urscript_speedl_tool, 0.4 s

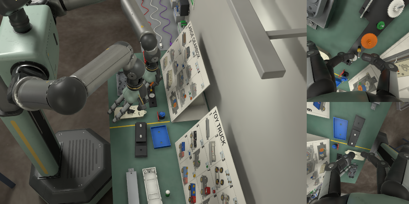R -75 1012 731, -3 100 -1, -89 -3 -46, 14, tips 0 -16 145, 23 102 130, 0 15 146, -23 102 129. L -17 1208 1001, -4 100 -2, 78 5 62, 15, tips 0 17 129, 23 -101 131, 0 -15 131, -23 -102 129. Base. Camera 1251, 0 80 60, 100 0 0

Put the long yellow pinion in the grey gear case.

speedl(in_tool([0.000, 0.000, 0.000, 0.00, 0.00, 0.00]), a=5) # right
rq_move(227) # right
set_thumb([0.000, 0.000, 0.000]) # right
set_index([0.000, 0.000, 0.000]) # right
set_middle([0.000, 0.000, 0.000]) # right
set_ring([0.000, 0.000, 0.000]) # right
speedl(in_tool([0.000, 0.001, 0.006, 0.00, 0.00, 0.00]), a=5) # left
rq_move(226) # left
set_thumb([0.000, 0.000, 0.000]) # left
set_index([0.000, 0.000, 0.000]) # left
set_middle([0.000, 0.000, 0.000]) # left
set_ring([0.000, 0.000, 0.000]) # left
set_base([0.000, 0.000, 0.000])
